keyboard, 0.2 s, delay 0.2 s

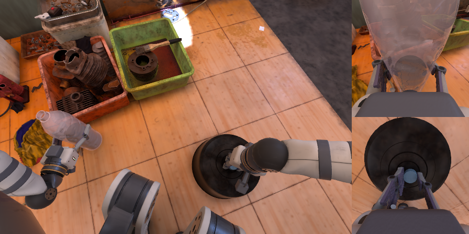R 196 576 49, 0 100 0, 91 0 -42, 31. L -368 579 179, 0 35 94, 100 0 0, 75. Camera 729, 0 93 36, 100 0 0

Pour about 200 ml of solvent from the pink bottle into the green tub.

R> r23 x30 L> r18 x5
